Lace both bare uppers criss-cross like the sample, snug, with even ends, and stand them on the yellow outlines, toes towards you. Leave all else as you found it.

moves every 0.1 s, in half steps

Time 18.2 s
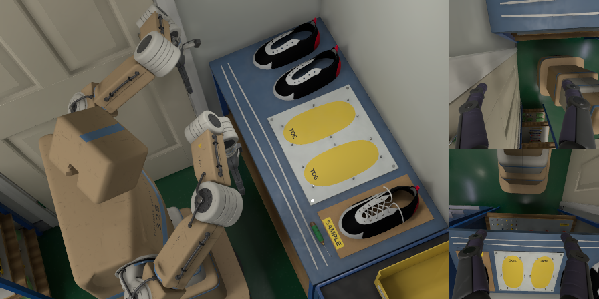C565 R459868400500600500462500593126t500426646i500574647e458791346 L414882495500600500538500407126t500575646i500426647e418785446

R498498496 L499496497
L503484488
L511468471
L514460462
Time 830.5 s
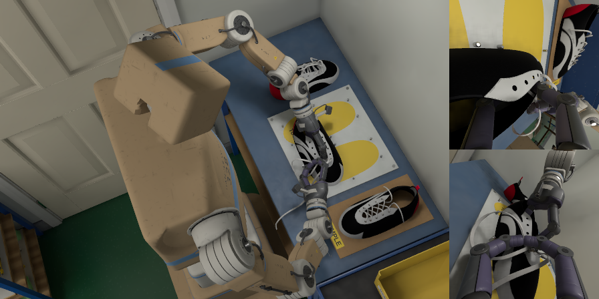C565 R519901419500513599567426510000t500493630i500504631e499847315 L525905425533571437536429439019t500518646i500482647e463815484

hold
hold
hold
L498496499t500495500i500505500
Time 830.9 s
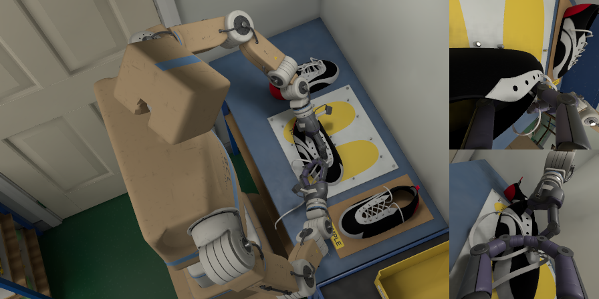C565 R519901419500513599567426510000t500493630i500504631e499847315 L525905425532571437536429439019t500518646i500483647e464815484

hold
Lt500495500i500505500
Lt500495500i500506500
Lt500495500i500505500
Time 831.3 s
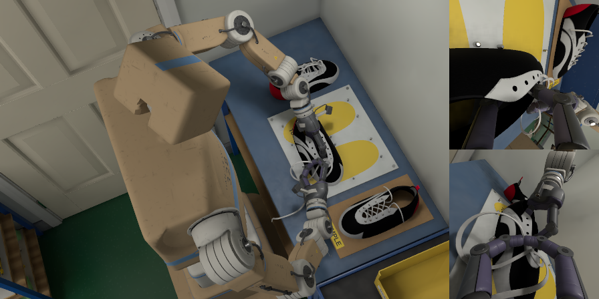C565 R519901419500513599567426510000t500493630i500504631e499847315 L525905425532571437536429439006t500511646i500489647e464815484

Lt500495500i500506500
Lt500495500i500506500
Lt500495500i500506500
Lt500494499i500507499
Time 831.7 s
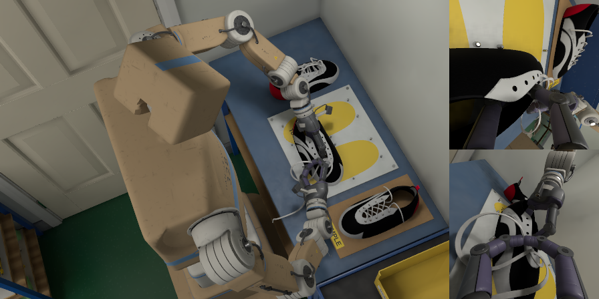C565 R519901419500513599567426510000t500493630i500504631e499847315 L525905425532571437536429439000t500508647i500493648e464814484

Lt500493499i500507499
Lt500496498i500506497
Lt500492496i500512494
Lt500488494i500518491
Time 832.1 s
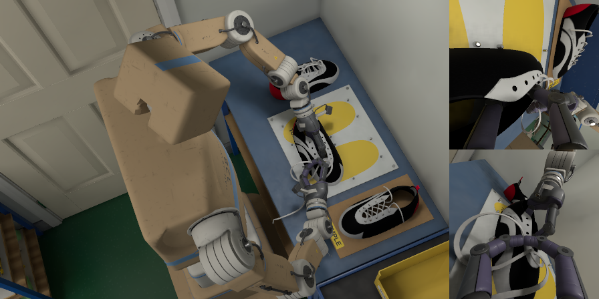C565 R519901419500513599567426510000t500493630i500504631e499847315 L525905425532571437536429439000t500506647i500494648e464814484

Lt500487494i500519491
hold
hold
hold
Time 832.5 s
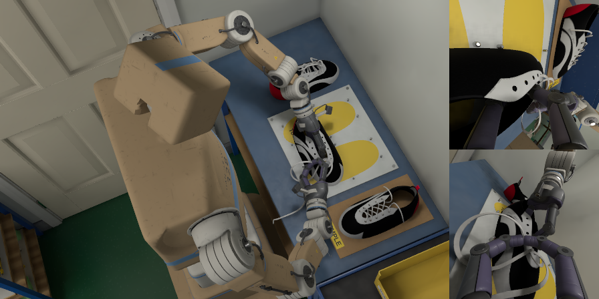C565 R519901419500513599567426510000t500493630i500504631e499847315 L525905425532571437536429439000t500506647i500495648e464814484

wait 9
L498498499
L499500502
hold
hold
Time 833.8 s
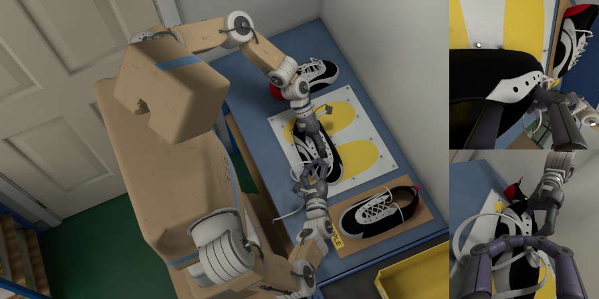C565 R519901419500513599567426510000t500493630i500505631e499847315 L525905426532571437536429439000t500506647i500495648e464815484

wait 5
Rt500505497i500493496
Rt500499498i500501498
Rt500492500i500509499
Rt500490500i500512500
Rt500491500i500511500
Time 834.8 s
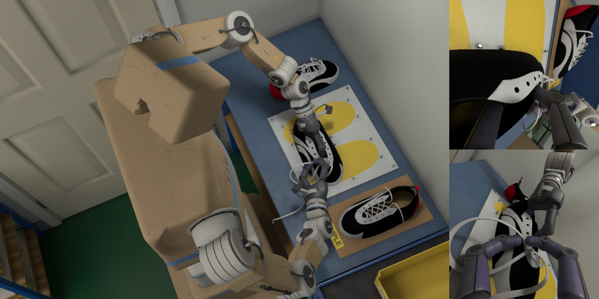C565 R519901419500513599567426510008t500486630i500511630e499847315 L525905426532571437536429439000t500506647i500495648e464815484

Rt500496500i500506501
hold
hold
R499494495500504504500
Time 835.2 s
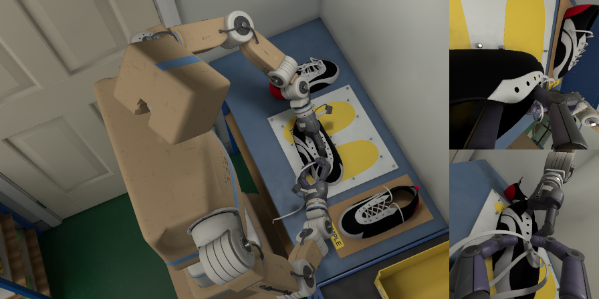C565 R519901419500513599567426510019t500482630i500517631e499847315 L525905426532571437536429439000t500506647i500495648e464815484

R496490488497508512500
R493488481495516523500
R490488478495522535500
R487486478494528544500t500492501i500508500e473508453
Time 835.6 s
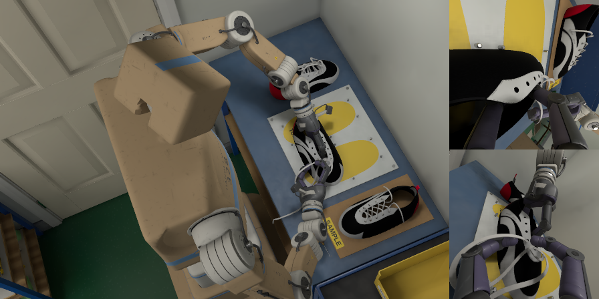C565 R518899416508516598578438504019t500482630i500517631e496848307 L525905426532571437536429439000t500506647i500495648e464815484

R487484478494534552500
R487484478492540559500t500493500
R490488478491540560500t500498499
R498498480492536556500
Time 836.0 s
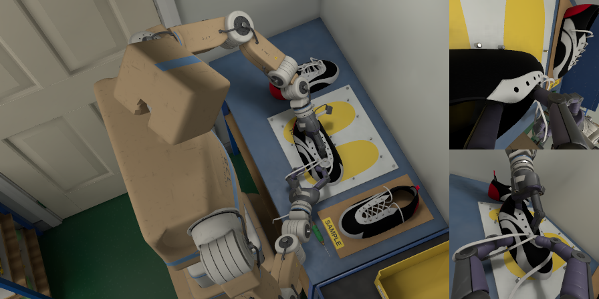C565 R516897411524527593595473483034t500474631i500525631e487850298 L525905426532571437536429439000t500506647i500495648e464815484

R511510481491532549500
R523522481493530542500
R532534482494524536500
R538538484496520530500
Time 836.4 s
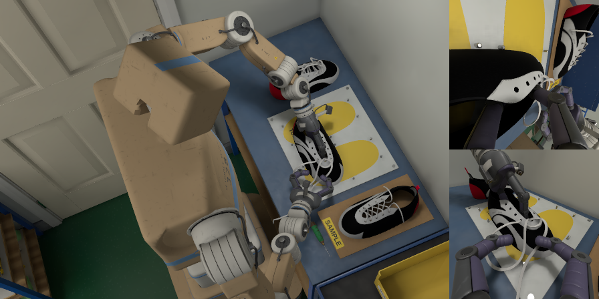C565 R520901408532539586594499466034t500475630i500525631e483851297 L525905426532571437536429439000t500506647i500495648e464815484

R542536488495516523500e519498519
R538524495496510514500
R530506504499504506500
R525490513
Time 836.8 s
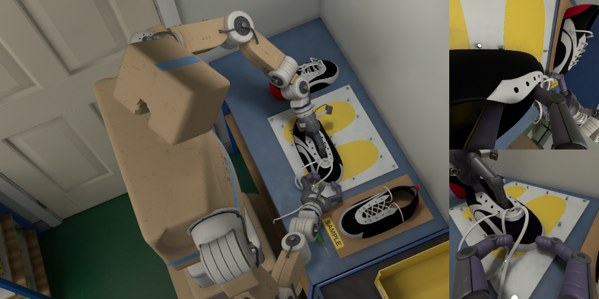C565 R529908406534546582589512457034t500475630i500525631e487850301 L525905426532571437536429439000t500506647i500495648e464815484

R519482519
R517482522
R518486520
R514492516
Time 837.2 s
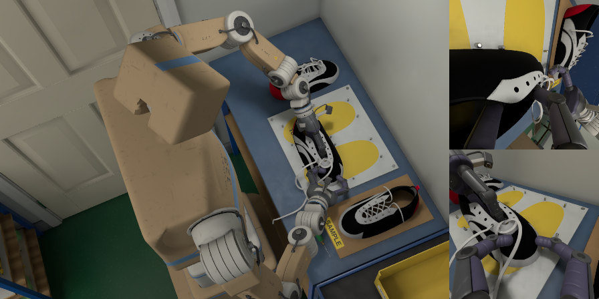C565 R533905410534546582589512457034t500475630i500525631e490850304 L525905426532571437536429439000t500506647i500495648e464815484

R507494511
R503496507
hold
hold
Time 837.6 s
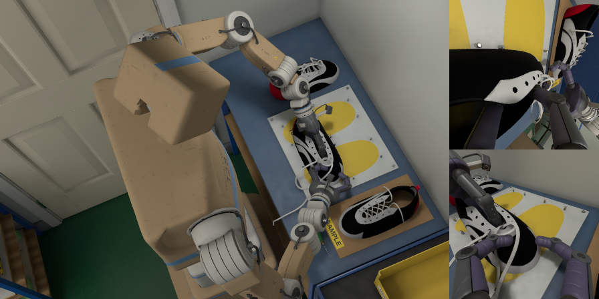C565 R534904412534546582589512457034t500475630i500525631e491850306 L525905426532571437536429439000t500506647i500495648e464815484

hold
Rt500499501
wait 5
R500500500
hold
hold
hold
L498494503502500504500
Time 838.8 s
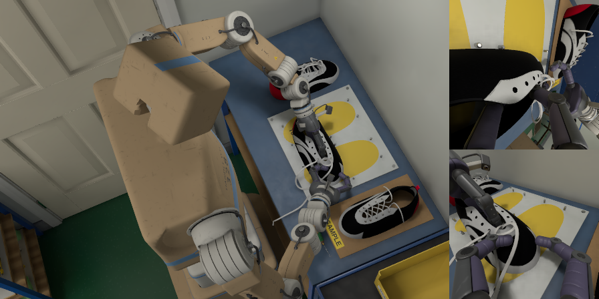C565 R535904412533546582589512457034t500474630i500525631e491850306 L525905426532571437536429439000t500506647i500495648e464815484

L496490507505502508500
L495484509504504509500
L494480510501506505500
L496478510493510496500
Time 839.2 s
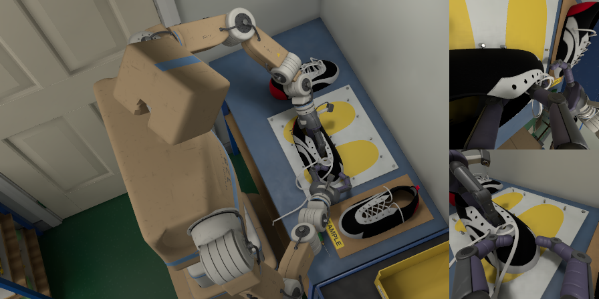C565 R535904412533546582589512457035t500474630i500525631e491850306 L525903427527573438538433437000t500506647i500495648e465811484

L496474510489516487500
L498470503492516486500
L501466498502510489500
Rt500500501 L503462488513504498500
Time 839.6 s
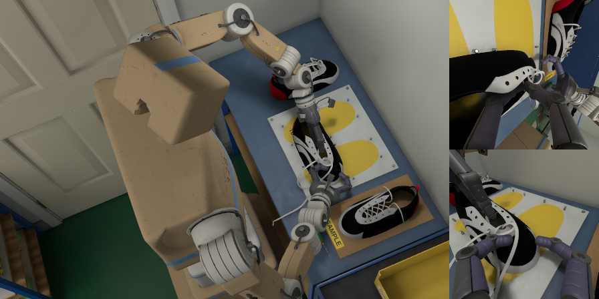C565 R535904412533546582589512457035t500474630i500525631e491850306 L525897428527569432527427437000t500506647i500495648e464809487

L504460482523500505500
R498500499 L507460476517504499500
L508464475505510489500
L512466472487518476500
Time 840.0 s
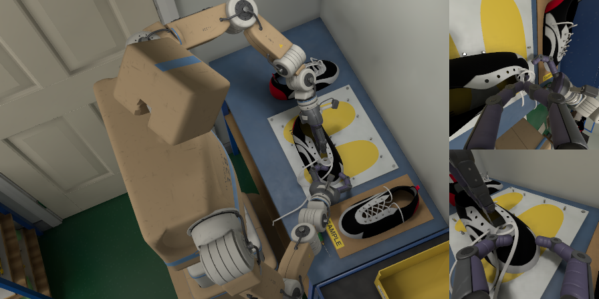C565 R535904411533546582589512457035t500474630i500525631e491850306 L526890424526575439523434429000t500505646i500494648e468801487

Rt500501500 L515468472474524465500
L517468468473526460500
L517468464477522460500
L519466458483520459500
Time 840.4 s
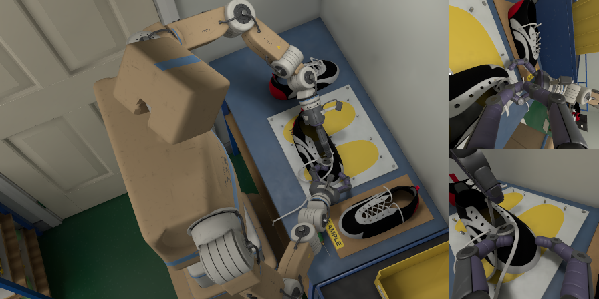C565 R534904412533546582589512457034t500475630i500525631e491850306 L530884417531556423493421440000t500505646i500494648e466807487

L520464456486518458500
L521462454483518455500
L520460451482516454500
L522450445488510467500
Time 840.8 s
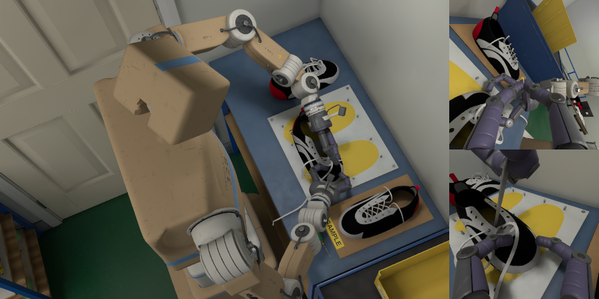C565 R535904412533546582589512457034t500475630i500525631e491850306 L535876407535536413461421452000t500505646i500494648e466813482

L525434440493504484500
L527416432499500495500
L527410430
Rt500499501 L522420441
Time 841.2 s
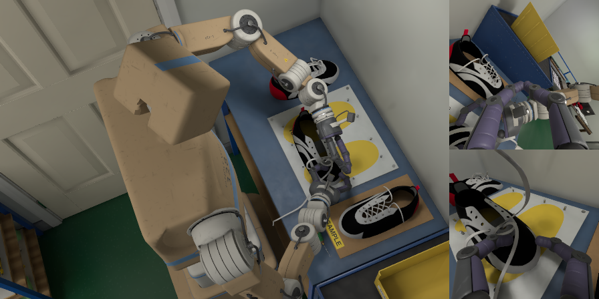C565 R535904412534546582589512457034t500475630i500525631e491850306 L540860394536531412454423455000t500505646i500494648e471807478

L514440457
L507464476
Lt500499499i500503498
hold
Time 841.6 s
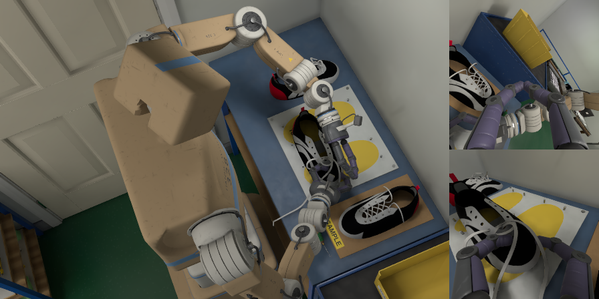C565 R535904411534546582589512457034t500474630i500525631e491850306 L543852388536531412455423455000t500506646i500494648e474803477

Lt500497499i500505498
Lt500494498i500509496
Lt500496498i500506497
Lt500497499i500505498
Lt500498499
Li500506497
Li500505498
hold
Lt500497498i500505497
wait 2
Lt500496498i500507497
R497498501t500489503i500509502 Lt500498499i500505498
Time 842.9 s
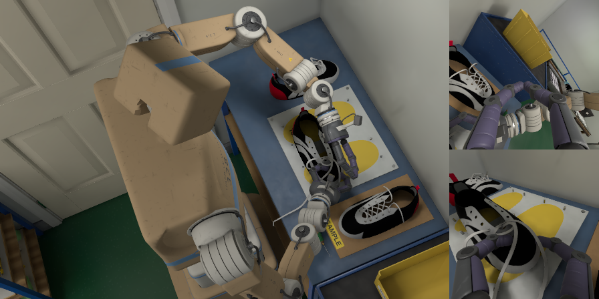C565 R535904411534546582589512457035t500474630i500525631e491850306 L543853388536531412455423455000t500506646i500493647e474803477

R497494501t500488502 Lt500505500i500498499
R497492501t500488502 L496498502499500502500t500512500i500490500
Rt500495501 L496498502500498504500t500513500i500487500
R498492499t500501500 L495506509498492515500t500509500i500489500
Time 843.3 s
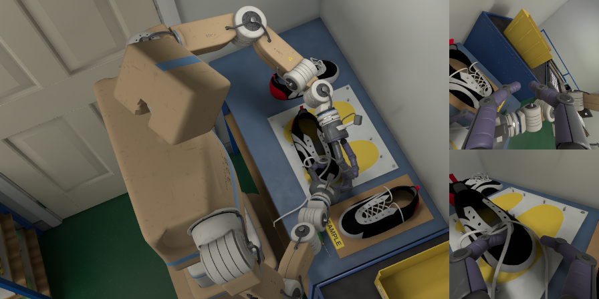C565 R535904412534546582589512457055t500462633i500534633e491850306 L543853388536531412457422455017t500518646i500484647e474803477

R500490500t500503500 L492516516493484531500i500495500e495500509
R499482497t500503500 L488528528490476550500
R498470496 L487536537488468565500
R486462492t500506497i500495498 L487542541486462576500t500499500
